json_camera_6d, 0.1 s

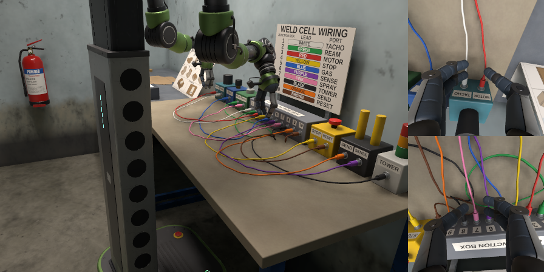R 236 -90 1176, -2 93 37, -39 -35 85, 26, tips 0 -22 146, 12 21 147, -12 21 147. L 10 -273 1629, -1 93 36, -47 -33 82, 27, tips 0 23 145, 12 -22 146, -12 -21 146. Base. Camera 436, 2 -93 -37
{"right": {"position": [0.236, -0.090, 1.176], "rotation": [-0.922, 0.124, -0.365, -0.385, -0.348, 0.854], "gripper": 0.026, "thumb": [0.000, -0.022, 0.146], "index": [0.012, 0.021, 0.147], "middle": [-0.012, 0.021, 0.147]}, "left": {"position": [0.010, -0.273, 1.629], "rotation": [-0.880, 0.161, -0.447, -0.475, -0.326, 0.818], "gripper": 0.027, "thumb": [0.000, 0.023, 0.145], "index": [0.012, -0.022, 0.146], "middle": [-0.012, -0.021, 0.146]}, "base": [0.000, 0.000, 0.000]}

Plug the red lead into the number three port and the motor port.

{"right": {"position": [0.243, -0.068, 1.110], "rotation": [-0.947, 0.101, -0.305, -0.320, -0.347, 0.881], "gripper": 0.029, "thumb": [0.000, -0.024, 0.145], "index": [0.012, 0.022, 0.147], "middle": [-0.012, 0.022, 0.146]}, "left": {"position": [-0.018, -0.265, 1.597], "rotation": [-0.835, 0.180, -0.520, -0.550, -0.310, 0.776], "gripper": 0.030, "thumb": [0.000, 0.025, 0.145], "index": [0.012, -0.022, 0.146], "middle": [-0.012, -0.024, 0.147]}, "base": [0.000, 0.000, 0.000]}
